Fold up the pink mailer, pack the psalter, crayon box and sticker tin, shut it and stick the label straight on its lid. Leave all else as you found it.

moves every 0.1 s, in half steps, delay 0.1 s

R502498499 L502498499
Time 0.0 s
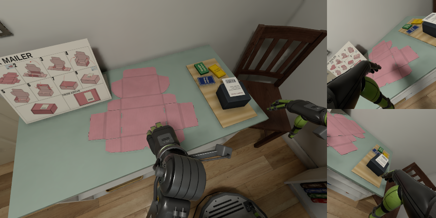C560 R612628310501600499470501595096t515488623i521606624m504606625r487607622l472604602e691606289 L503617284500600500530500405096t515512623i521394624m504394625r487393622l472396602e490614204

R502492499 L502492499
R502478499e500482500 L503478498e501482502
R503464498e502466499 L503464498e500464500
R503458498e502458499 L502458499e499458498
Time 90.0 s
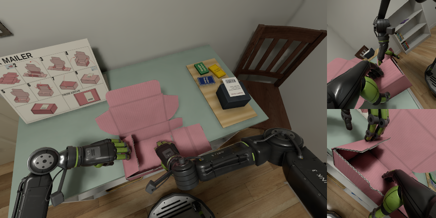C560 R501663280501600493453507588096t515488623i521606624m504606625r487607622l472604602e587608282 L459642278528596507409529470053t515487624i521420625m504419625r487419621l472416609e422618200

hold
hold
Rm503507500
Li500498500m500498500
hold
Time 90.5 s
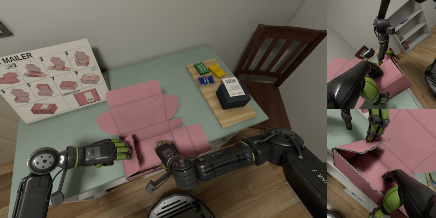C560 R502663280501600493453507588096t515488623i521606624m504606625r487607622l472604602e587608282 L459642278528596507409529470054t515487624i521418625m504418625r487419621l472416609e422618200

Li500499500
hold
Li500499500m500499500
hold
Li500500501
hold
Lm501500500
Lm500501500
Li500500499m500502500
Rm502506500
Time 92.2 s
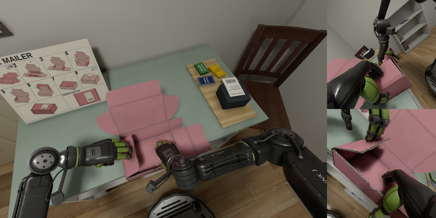C560 R501663280501600493453507588096t515488623i521606624m504607625r487607622l472604602e587608282 L460642278528596507409529470053t515487624i521419625m504419625r487419621l472416609e422618200

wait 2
Rm502506501 Li500500501
hold
R505512497
R506466494 Li501500500
R504410495e495458526
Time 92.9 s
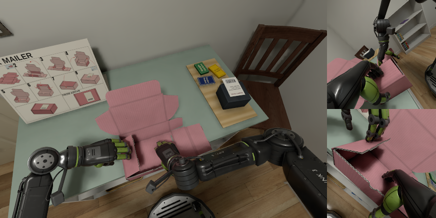C560 R502662280502600491453509588096t515488623i521606624m505610626r487607622l472604602e588607282 L459642278528596507409529470053t515487624i521419626m504419625r487419621l472416609e422618200

R499372503m499497499e487440533 L500502500i500501500
R495368512t500502501i500498501m498493500r500498500l500499501e481438532
R484374532500500500500m498493500e476436530
R475386552505500501500t500504502i500496502m499493500r500495500l500497502e474438527
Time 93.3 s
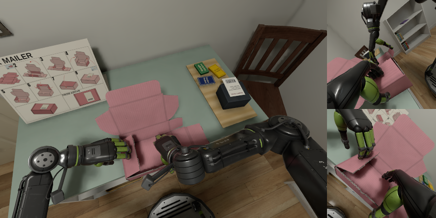C560 R501637282502599489453511588096t515488623i521605624m504607625r488606622l472604603e584594289 L459642279528596507409529470053t515487624i521420626m504419625r487419621l472416609e422618200

R470390564508500502500e471438522
R469392566509502504500t500505501i500494501m500496500r500495500e471440517
R469392566510502506500t500504500i500497500m500496500l500497502e471436514 Li500499499
R469394566512502505500t500504500i500500499m500495500r500495500l500496502
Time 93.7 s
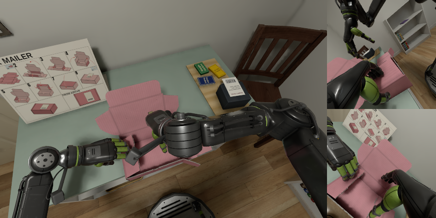C560 R494613297500600495454505589091t515494625i521597627m504601625r488600622l472601604e578580293 L459643279528596507409529470053t515487624i521420626m504419625r487419621l472416609e422618200

R470394568512502505500t500504500m500495500
R470402571512500505500t500504500i500498498m500495500r500495500 Li499499500
R467440586511500503500t500501500i500500499m501500500r500498500l500498501
R463486600511502503500t500508501i500503499m500498500r500498500
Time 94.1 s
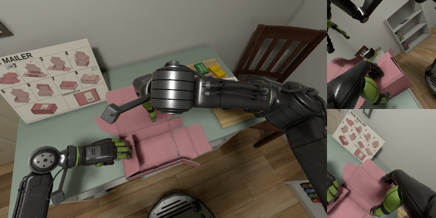C560 R486592314497600503454496589081t515499625i521594627m504595625r488595622l472597606e571569294 L459643279528596507409529470053t515487624i521419625m504419625r487419621l472416609e422618200

R464532602510502506500t500504500i500503499m500496500r500496500 Lm500499500
R472564588509502504500i500499499l501496502e481524495 Li500500501
R492594537i500498499
R509604483504500502500i500497500
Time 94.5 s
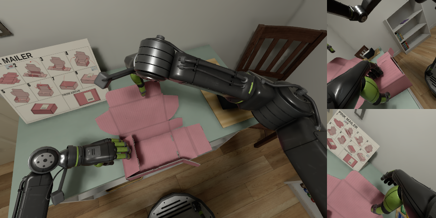C560 R479600334496600509456491589075t516503625i521595626m504592625r488591622l472594607e566574293 L459643279528596507409529470053t515487624i521419625m504419625r487419621l472416609e422618199

R517564458t500501500i500499500 Li500501500
R519506457t500513500i500493501m500496500
R517478453t499500500i500497500m500499500
R520474447t500506500i500497500m500498500 Li501500500
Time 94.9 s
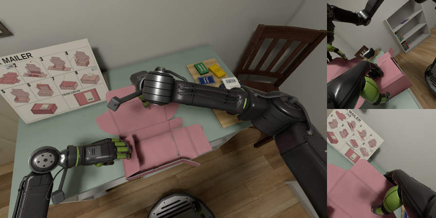C560 R482610326495599510456489589067t516509625i521591626m504589625r488591622l473592608e571579293 L459643279528596507409529470053t515487624i521420626m504419625r487419621l472416609e422618199

R522474439t500493500i500501500m500502500
R525474432i500501500e511488503
R526478429
R527482427 Li500499500
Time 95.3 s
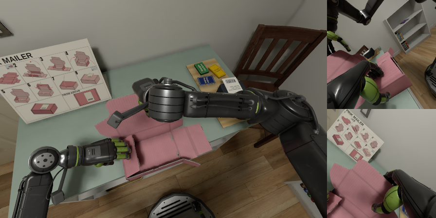C560 R486605312495599510456489589072t515504625i521591626m504591625r488591622l473592608e575578294 L459643279528596507409529470053t515487624i521420625m504419625r487419621l472416609e422618199

R527490427 Lm500501500
R525494432 L504502500
R516496456 L518518503499500503500
L531534510500500507500t500503500i500497500m500497500r500497501l500498500
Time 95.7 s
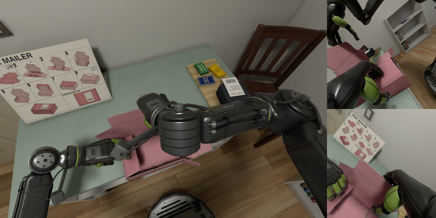C560 R491603297495599510456489589073t515503625i521591626m504591625r488591622l473592608e575578294 L459643279528596507409528470053t515487624i521419625m504419625r487419621l472416609e423619200

R503498498 L534540510497500518500i500496500
L528540509492498530500t500499500i499500500m500499500r500502500l500502500
L519538505492498535500t500492500i500505500m500502501
L507538500493498532500t501483498i500510499m500506500r500508500l500507500
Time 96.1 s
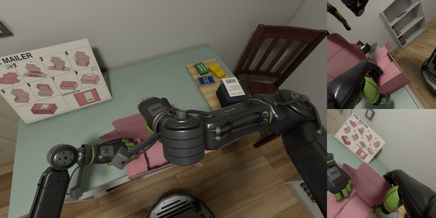C560 R491603297495599510456489589073t515503625i521591626m504591625r488591622l473592608e575578294 L465652281512599503406512469056t515488624i521417625m504417625r487418622l472416609e425620204

L499536498495500526500t500489499i500506499m500504500l500505500
L496532498497500518500t500495500i500504500m500504500r500506500l500506500
L494524497498500513500t500499500i500503500m500503500r500505500l500505500
L494516494t500499500i500504500m500503500l500504500
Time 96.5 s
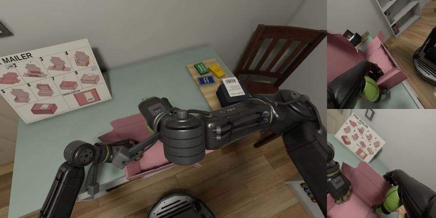C560 R492603297495599510456489589073t515503625i521591626m504591625r488591622l473592608e575578294 L464660281495600499405495468039t516477623i521424625m504422625r487425622l472423609e426620205

L493510495t500497500i500504500m500503500r500501500l500503500
L493506495m500503500r500501500l500503500
L494502497501500497500t500497500i500503500m500503500r500501500
L491500496502500492500t500496500i500504500m500503500l500503500
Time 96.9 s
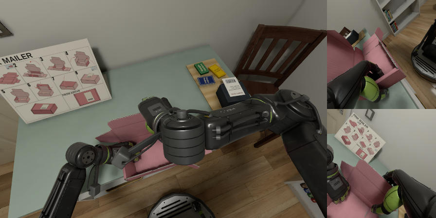C560 R492603297495599510456489589073t515503625i521591626m504591625r488591622l473592608e575578294 L462662280494600499405494469034t516475624i521427625m504426625r487427622l472428609e426620204

L491498496503500489500t500495499i500505500m500503500r500501500
L493496495503500489500t500493499i500505500m500504500r500502500l500502500
L496496498500500493500t500492498i500506499m500504499l500502500
Lt501491498i500507498m500505499l500503500
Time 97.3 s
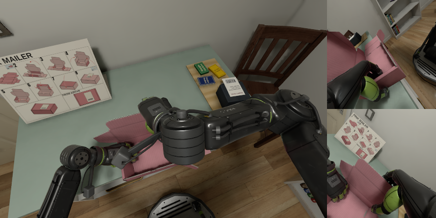C560 R491603297495599510455489589073t515503625i521591626m504591625r488591622l473592608e575578294 L461662279501600500405501469030t516473624i521429625m504428625r487429622l472430609e425620202

Lt501490498i500507498m500505499r500502499
Lt501490498i499507499
Lt501488497m500504499r500502500l500501500
Lt501487497i499508499m500505499r500501500l500502500
Lt501485496i500509498m500506499
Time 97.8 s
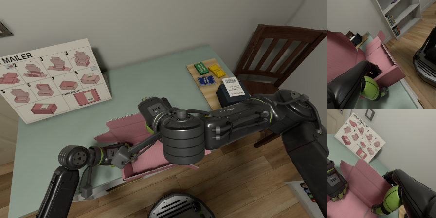C560 R491603297495599510456489589073t515503625i521591626m504591625r488591622l473592608e575578294 L461662279502600500405502469024t515470623i521432625m504431625r487431621l472433609e425620202

Lt502484495i500510497r500502500l500502500
L501498497t502483494i500511497m500507498l500502500
L501498495t502482494i500511497
Lt502481494i500512497m500507498r500503499
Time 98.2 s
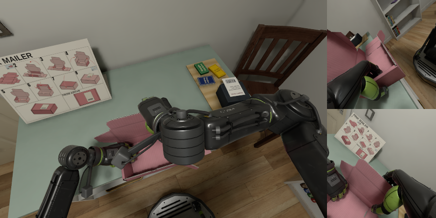C560 R491603297495599510456489589073t515503625i521591626m504591625r488591622l473592608e575578294 L461662279502600500405502469022t516469623i521433625m504432625r487432621l472435609e425620202

Lt502480493
Lt502478493i499513497m500508498
Lt502477491i499514496l500501500
Lt502476491m501509497
